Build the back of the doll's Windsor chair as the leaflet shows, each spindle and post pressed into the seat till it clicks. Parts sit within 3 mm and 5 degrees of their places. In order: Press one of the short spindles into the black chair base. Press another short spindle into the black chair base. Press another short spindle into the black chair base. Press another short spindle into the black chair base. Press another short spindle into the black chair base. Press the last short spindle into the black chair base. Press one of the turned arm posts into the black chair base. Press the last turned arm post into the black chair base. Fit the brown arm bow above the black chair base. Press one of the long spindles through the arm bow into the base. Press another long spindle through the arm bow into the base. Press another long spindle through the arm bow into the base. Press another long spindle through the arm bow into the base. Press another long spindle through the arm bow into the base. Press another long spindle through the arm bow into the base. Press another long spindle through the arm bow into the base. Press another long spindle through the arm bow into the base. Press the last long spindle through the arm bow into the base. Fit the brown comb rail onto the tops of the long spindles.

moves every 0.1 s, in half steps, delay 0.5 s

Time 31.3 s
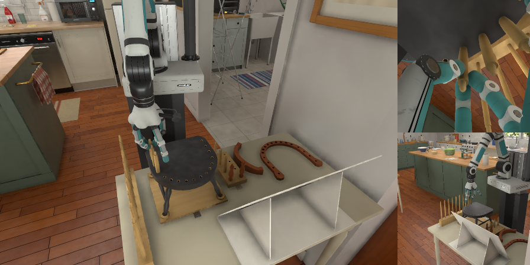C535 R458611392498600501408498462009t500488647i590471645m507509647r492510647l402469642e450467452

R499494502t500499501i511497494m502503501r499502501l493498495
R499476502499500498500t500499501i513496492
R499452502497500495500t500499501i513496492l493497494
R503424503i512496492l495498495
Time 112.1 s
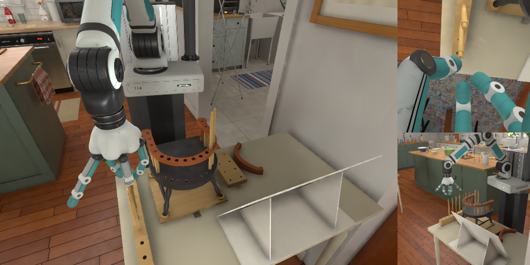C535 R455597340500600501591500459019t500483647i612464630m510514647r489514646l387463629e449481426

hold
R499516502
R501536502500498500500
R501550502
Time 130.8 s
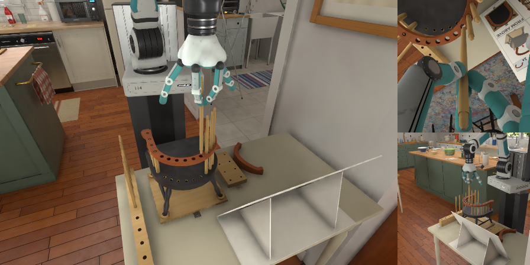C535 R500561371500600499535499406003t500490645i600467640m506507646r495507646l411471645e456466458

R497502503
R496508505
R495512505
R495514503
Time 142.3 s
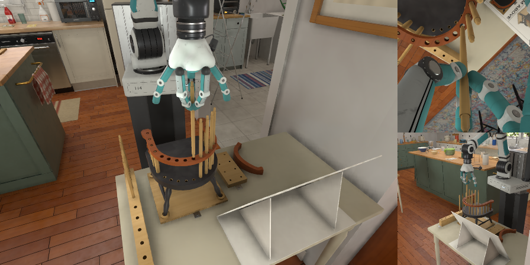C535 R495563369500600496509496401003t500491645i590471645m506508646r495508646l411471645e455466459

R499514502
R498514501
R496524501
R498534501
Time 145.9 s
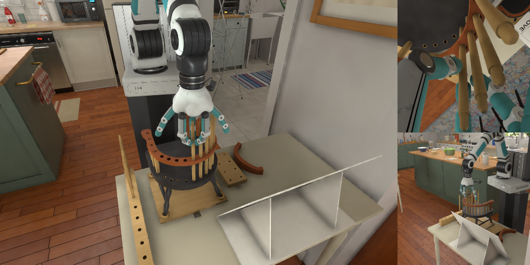C535 R495588369500600496509496401018t500482646i602467638m510513646r490514646l400468640e459469449

R487404502500530500500
R460428501502548501500
R433462502502558501500
R416502501500554500500
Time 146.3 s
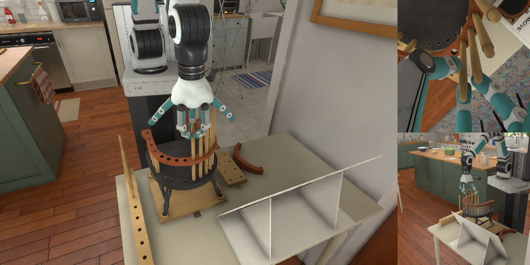C535 R495579369501600500509500400019t500483646i611464631m510513646r490515647l390464631e458468451

R412534502500546500500
R412550504500542500500
R412552504500540500500
R412550502499538502500
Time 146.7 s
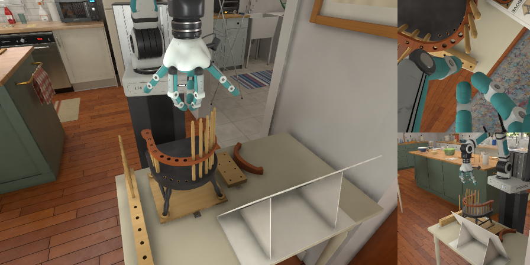C535 R489559369500600500481500402018t500483646i613464629m510513646r490515647l388463630e453465460

R414552502499538502500
R418558504500540500500
R424562503500542500500
R439570501499542502500
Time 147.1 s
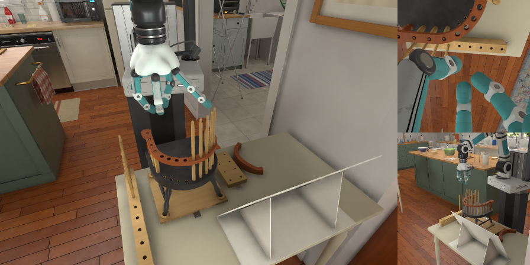C535 R470567369501600500448500415018t500483646i613464629m510513646r490515647l388463630e449465461

R458576502499540502500
R475570501499534502500
R485558502499526502500
R493540502498518499500
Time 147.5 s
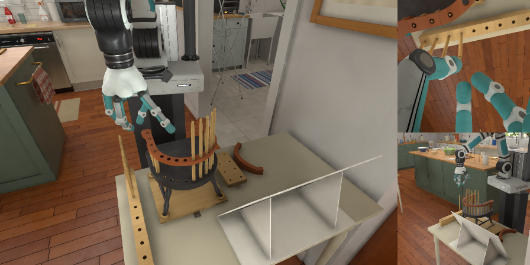C535 R452579369501600500424501435018t500483646i613464629m510513646r490515647l388463630e446466456

R497526503498512499500
R499512504
R499502502
hold
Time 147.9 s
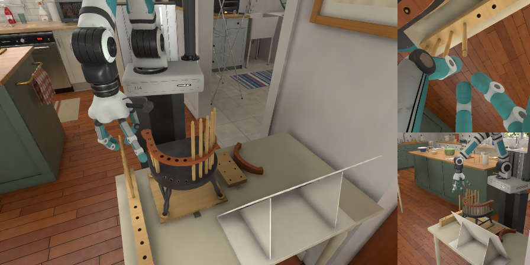C535 R444595369500600501409500458018t500483646i613464629m510513646r490515647l388463630e445469447

hold
R500518500
R499538502
R498550501
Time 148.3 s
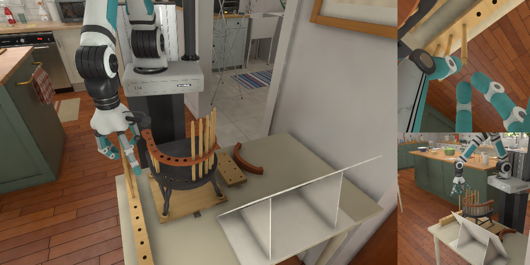C535 R443600369500600500406500465018t500483646i613464629m510513646r490515647l388463630e445470445

R498554501
R499556502
R499552502t500501500m499499500r501498500
R499540502t500504500m497496500r503496500
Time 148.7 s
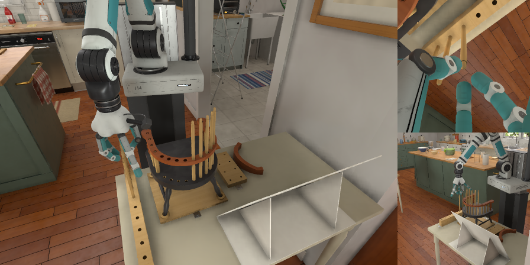C535 R443605369500600500406500465018t500483646i613464629m510513646r490515647l388463630e445471442

R498526501r503495500
R498512501t500504500m497496500r503495499
Rt500504500m497496500r503495499
Rt500504501m497496500r504496500
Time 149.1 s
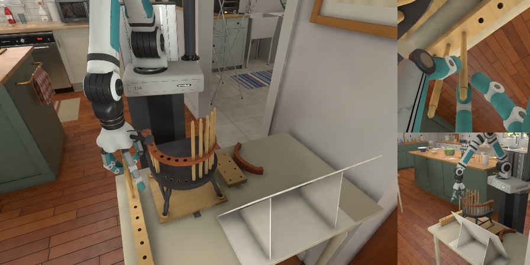C535 R443617369500600500406500465018t500483646i613464629m510513646r490514647l388463630e444475433

R499498502t500499500m496495500r501499500
Rt500510494i499500501m494492494r506492494l502501502
Rt500521485i496501503m489485487r511485487l505502504
Rt500525481i493502506m488483483r513483484l506502505
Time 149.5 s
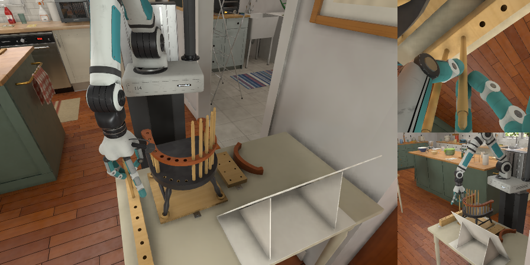C535 R443621369500600500406500465008t500488646i613464629m507509647r493509647l388463630e444477431

Rt500520486m490487488r510486488l506502505
R499488502t500519487i494502505l506502505
R499468502i494502505l506502505
R498440501i494502505l506502504
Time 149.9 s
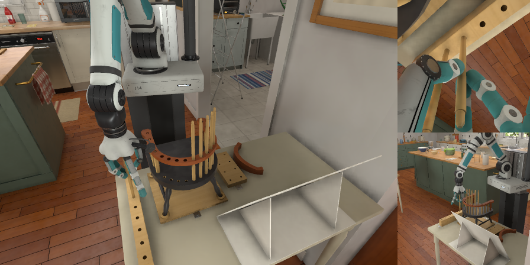C535 R443621369500600500406500465004t500489646i611464631m505507647r494508646l389464631e444477431

R498416501i494502504l506502504
R499402502500492500500i497501502r509485489l506502504
R502398501500478500500t500521485m489485487r511483486l506502504
R504398499500470500500t500523483i498501501m488483485r512481484
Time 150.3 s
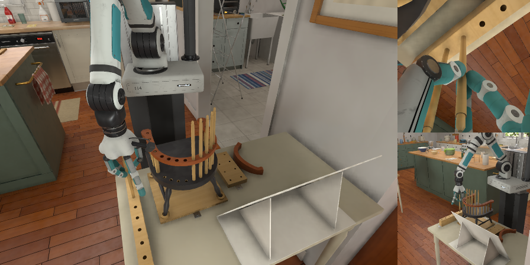C535 R443618369500600500406500465003t500490645i604466637m505507646r494508646l397467637e444476433

R507402498502466501500t500525480m487481483r514479482
R512408495502464501500i497501502l501500500
R521412493500464500500i496501502
R532420490500464500500t500525481r513479482l501500500
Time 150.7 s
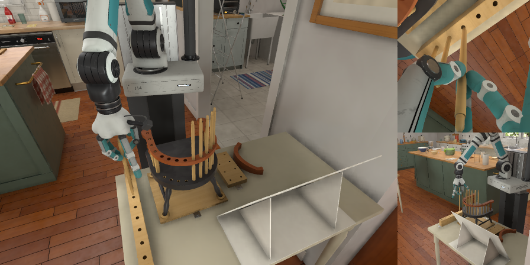C535 R443598369500600499409500458003t500490645i599468640m505507646r494508646l404469642e445469447

R546432484502464501500i498500501l502501501
R562444480502466501500i498500501l503501501
R577456478501466498500
R587462487501464498500t500523484m488483486r512480484l503501501
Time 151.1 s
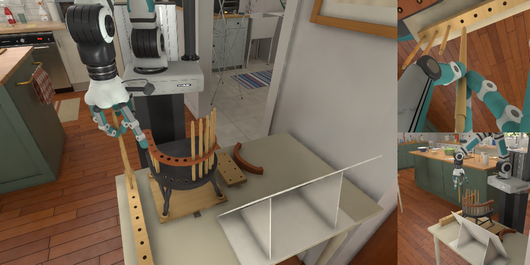C535 R447577368500600499424499435003t500490645i596469642m505507645r494508646l407470643e446465458

R590462499500464500500t500523483m488483485r512479483
R588464511498466499500t500521485i499501500m489484487r511481485
R584470520498466499500t500519487m491487489r510483487
R569480522500470500500t500518488i498501501m491487490r509484488
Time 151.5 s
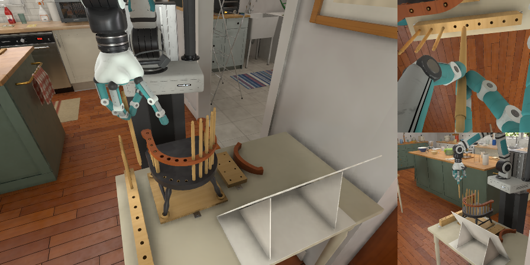C535 R460564364500600500444500417003t500490645i593470644m505507645r494508646l410471644e448465458

R549492516500474500500t500519486i497501501m491486489r510483487
R530504511500480500500t500519487m491487490r509484488
R513512506499488498500
R503510503499494498500t500518488
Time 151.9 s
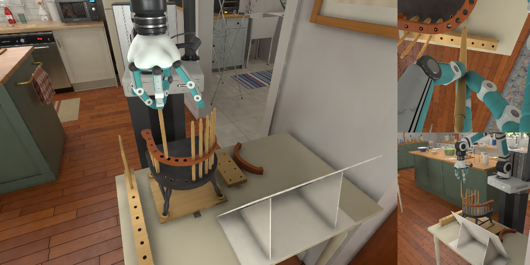C535 R481557365499600499469499405003t500490645i591471644m505507645r494508646l411471645e452465459

hold
R497500503500498500500
hold
hold
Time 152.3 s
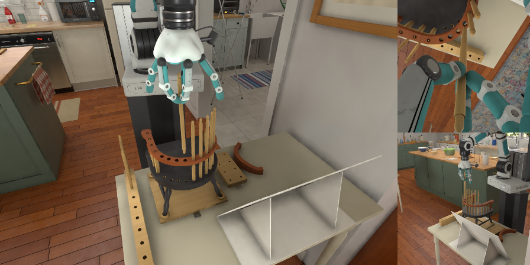C535 R489557367499600498483498401003t500490645i588472645m505507646r494508646l411471645e453465459

R498510499501500502500
R499522498505500505500
R499526498
R498520499
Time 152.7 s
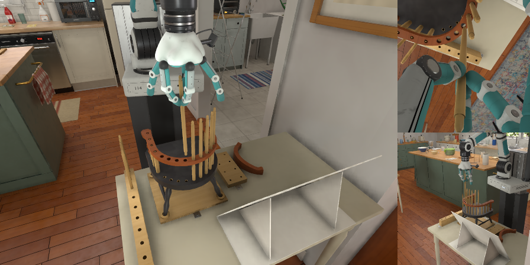C535 R489558367499600498485498401003t500490645i588472645m505507646r494508646l411471645e453465459

R497510503
hold
hold
Ri501500500m492488491r508483488
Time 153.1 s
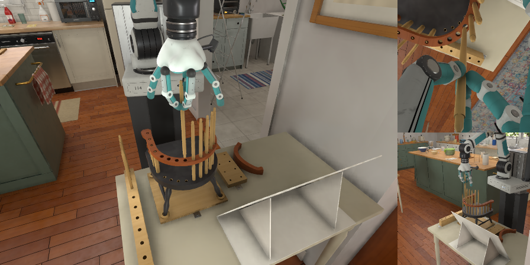C535 R489562367497600500485500401003t500490645i588472645m505507646r494508646l411471645e455466456

hold
R500504500
R500510500
R499512502
R497514503
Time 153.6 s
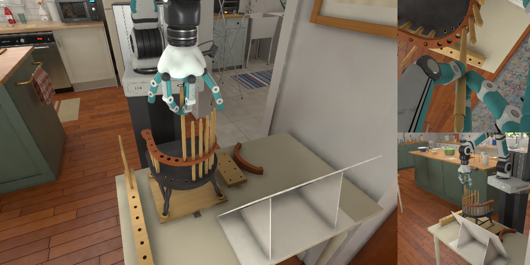C535 R489564367497600500485500401003t500490645i588472645m505507646r494508646l411471645e455466456

R495524503
R496534501
R498546499
R498552501
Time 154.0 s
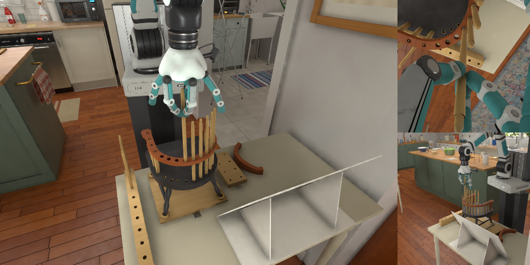C535 R490566367497600500485500401003t500490645i589471645m505507646r493508646l411471645e456467455

R497550503
R497546503
R498536501
R498528501
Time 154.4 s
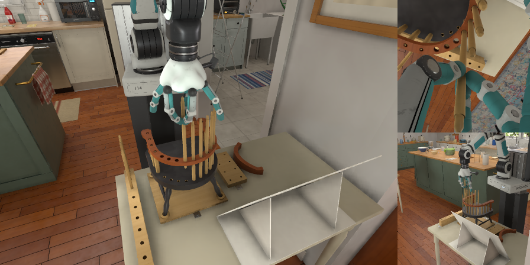C535 R489572367497600500485500401003t500490645i589471645m505507646r493508646l411471645e456467453

R498524501
R497522503501500498500
R497518503
R498514501
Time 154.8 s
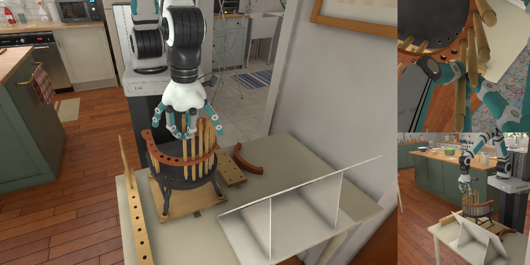C535 R490584367497600501485500401003t500490645i589471645m505507646r493508646l411471645e458470448

R498516501t499521485m491486489r510481486
R498512501t499524482m491485488r512480484
R498500501t499526480m490484488r514478482
R498488501t499526480m490485488
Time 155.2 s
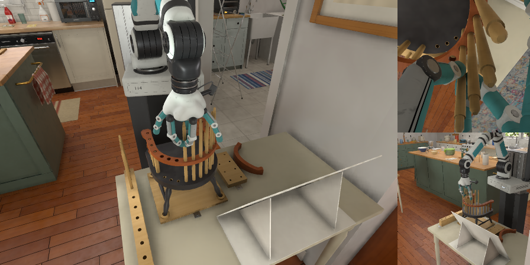C535 R490588366497600500485500401003t500490645i589471645m504507645r493507646l411471645e459470446

R498486501t499526480r514478481
Rt499524482m491487489r513479483
Rt498526479m490485487r514478480
Rt498526479
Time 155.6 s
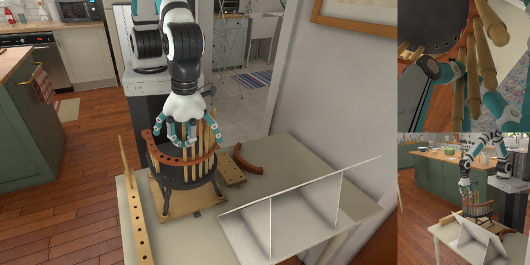C535 R490589367497600501485500401002t500490645i589471645m504505644r493507646l411471645e459471445

Rt499520486m492489491r511482486
R498492501t500507496m497496497r504493496
R498496501t500499500m500501500r499500500
hold
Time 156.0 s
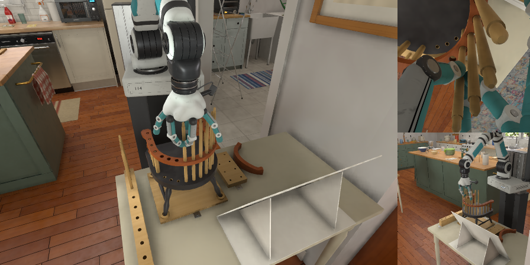C535 R490589367497600501485500401002t500490645i589471645m504505645r493507646l411471645e459470446

Rt500500499m501501499r500501499
Rt500500499m501501499r500501499
Rt500498499m502503500r499502499
Rt500496500m502504501r497503500
Rt500496500m502503501r498503500
R498486501499500498500t500498501i508497496m503504501l492497496
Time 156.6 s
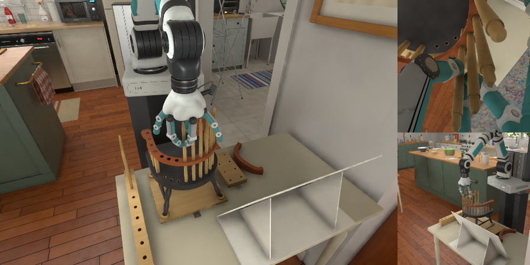C535 R490588367497600501485500401006t500487646i589471645m505506645r491509647l411471645e459470446

R497464503499500496500i513495492m502504501r500502501l487496492
R495436503499500496500i513495492m502504501l487496492
R495410503i513496491r500502500l487496491
R495394503500510500500i511496491
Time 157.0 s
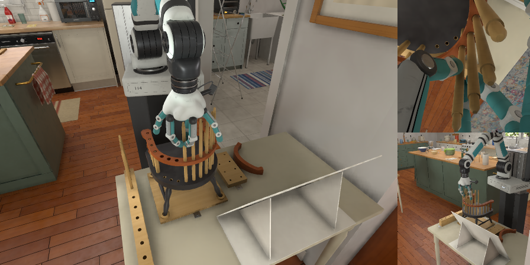C535 R490588367497600501485500401013t500484646i589471645m507509645r489511646l411471645e459470446

R491390504500526500500i509497493r500501500l493498495
R471416508500544500500i506498495l495498496
R442458515500558500500l495498496
R424506520502558499500
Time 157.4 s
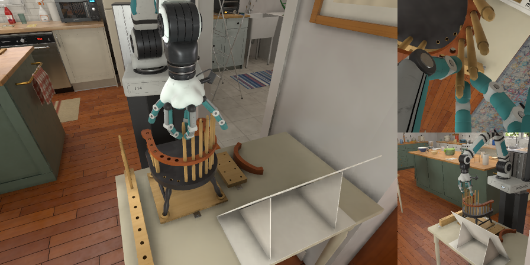C535 R489575367500600500485500401018t500483646i603466637m510513646r489513647l397467637e456468452

R419548521501546498500
R422574519500538500500
R426578520499534502500
R426578520499534502500
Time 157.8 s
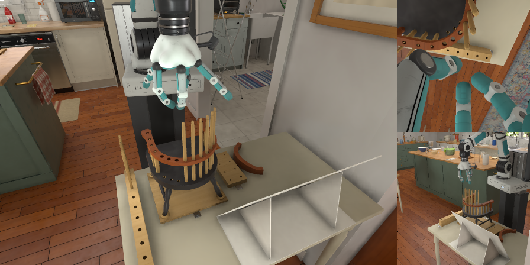C535 R485558368500600499461499408019t500483646i612463630m510514646r489514647l390464632e453465459

R426578520500534500500
R426576520500534500500
R426574520499532502500
R432568518499530502500
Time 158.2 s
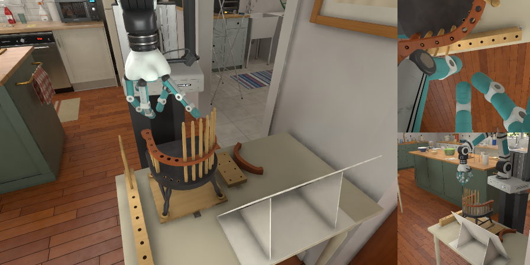C535 R466572372501600500429500429019t500483646i613463629m510514646r489514647l387463629e449464462

R446556516500526500500
R459542511500520500500
R471530508499512502500
R482516505499508502500
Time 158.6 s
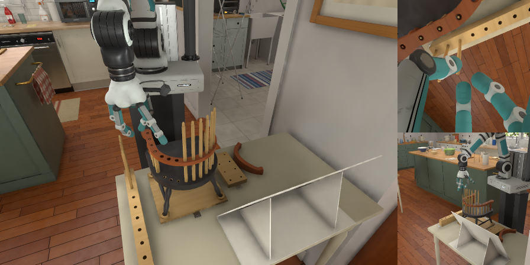C535 R450589376501600500414500450019t500483646i613463629m510514646r489514647l387463629e446465458

R491506504
R497500503
hold
hold
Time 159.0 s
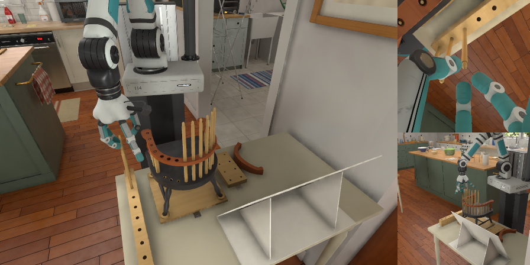C535 R440600379500600500407501464019t500483646i613463629m510514646r489514647l387463629e444467452

hold
hold
hold
hold
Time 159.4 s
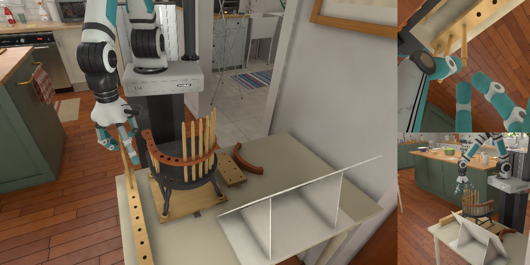C535 R439601379500600500406500466019t500483646i613463629m510514646r489514647l387463629e444467452

R499518502
R500538500
R500550500
R498556501498500499500
R499556502
R499552502t500501500m499499500r501499500
R499540502t500505500m497496500r503496500
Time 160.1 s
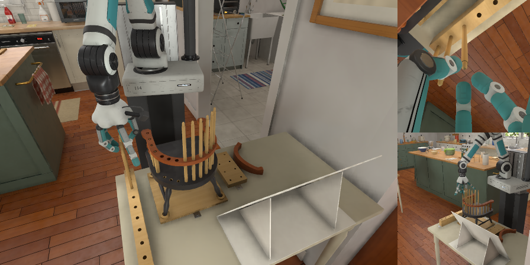C535 R440605379500600500406500466019t500483646i613463629m510514646r489514647l387463629e444468448

R498526501
R498512501t500505500m497496500r503496500
Rt500505500m497496500r504495500
Rt500505500m497496500
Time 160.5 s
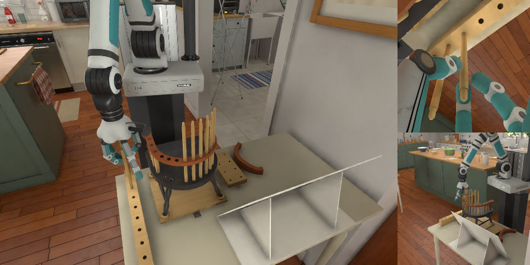C535 R440617379500600500406500466018t500483646i613463629m510514646r489514647l387463629e443472439

Rt500501499m499498499r501499499
Rt500511493i499501501m494491493r507491493l501501501
Rt500521484i496501504m488484486r512483485l504501504
R499494502t500528478i493502506m485480481r516479481l506502505
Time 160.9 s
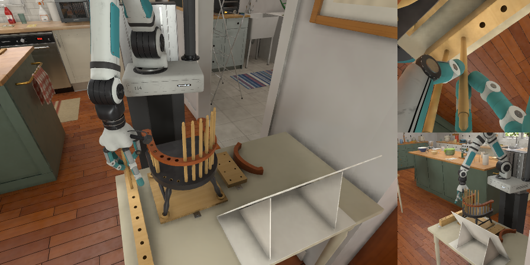C535 R439621379500600500406500466008t500489647i613463629m507510647r492510647l387463629e443474436

R499476502t500526479m485481482l506502505
R499454504i494502505m485481483l506502505
R499426502t500525480i494502505l506502505
R499404502500498500500i494502505l506502505
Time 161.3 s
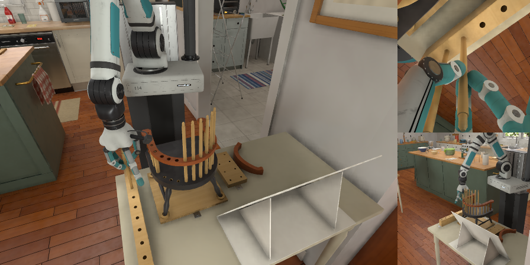C535 R439621379500600500406500466004t500491646i611464631m506508646r493509646l389464631e443474436

R500394500500488500500l506502504
R502394499502476501500
R505394495502472501500
R510394493500470500500t500525481m485482483l503501502
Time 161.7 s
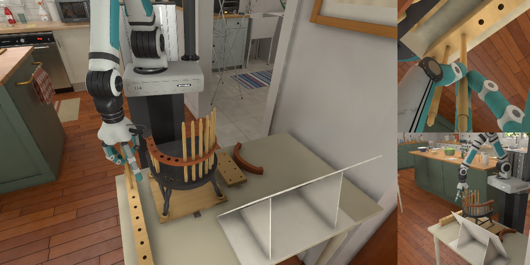C535 R440612379500600499406500466003t500491645i604466637m506507646r494508646l396466636e443470444

R523400486501468498500l505502503
R536406477502468499500
R554424465502468501500
R570444458500470500500
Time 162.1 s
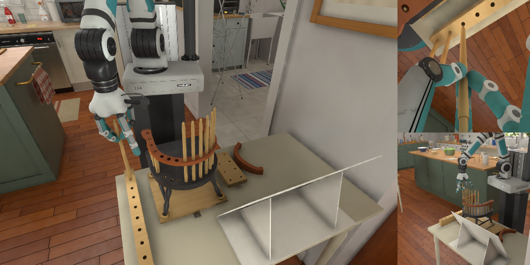C535 R440591379500600499411500454003t500492645i600467640m506507646r494509646l402468641e444466457

R584456462500470500500
R591460472500472500500m484482483r515479481l502500501
R591462487500472500500
R588466498500472500500
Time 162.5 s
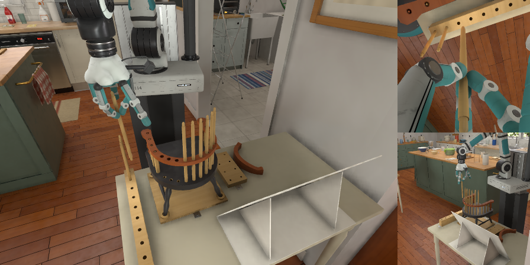C535 R449568373500600500427500432003t500492645i600467640m506507646r494509646l406470643e446464466

R576478505501476498500
R559492504501480498500
R534506504500484500500
R514514502498490499500
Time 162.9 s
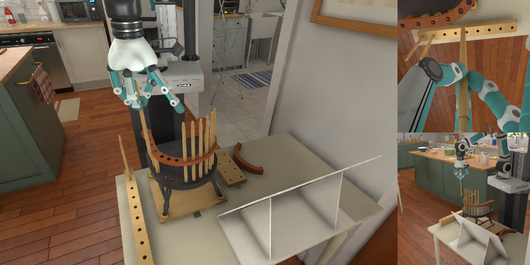C535 R469559367499600500444499417003t500492645i600467640m506507646r493508646l408470644e449464462

R503510503499494498500
hold
hold
hold
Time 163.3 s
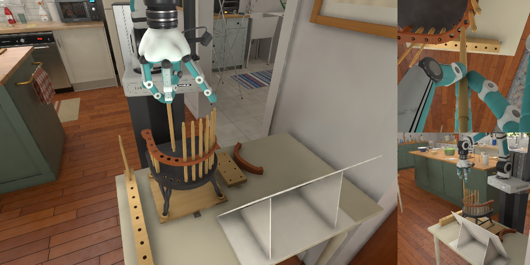C535 R482557367499600500458499409003t500492645i600467640m505507646r493508646l408470644e452465460

hold
R496498501
hold
R495498503
hold
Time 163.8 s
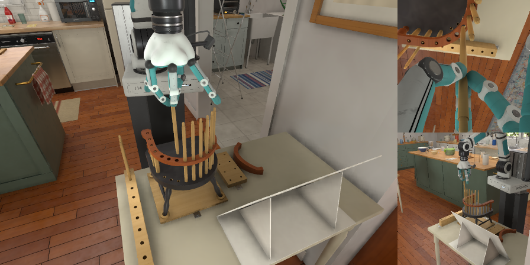C535 R483558367499600499460499408003t500492645i600467640m505507646r493508646l408470644e452465460

hold
hold
R498510501499500502500
R498522499497500503500t500524481r517479480
R498526499497500503500
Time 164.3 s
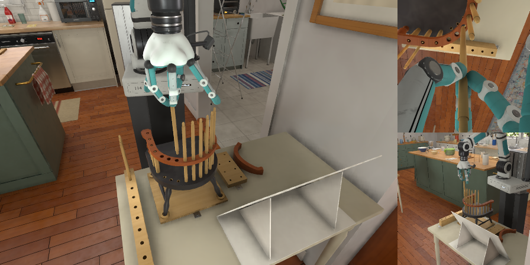C535 R483558367499600499460499408003t500492645i600467640m505507646r493508646l408470644e452465460

R498520501
R497510503
hold
hold
hold
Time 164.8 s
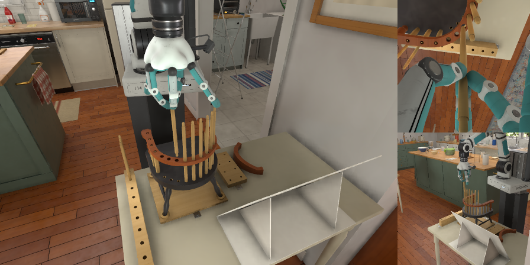C535 R483562367498600498460497408003t500492645i600467640m506507646r494508646l408470644e453465459

R498506501
R500512500
R499514502
R497514503t500524482m483483483
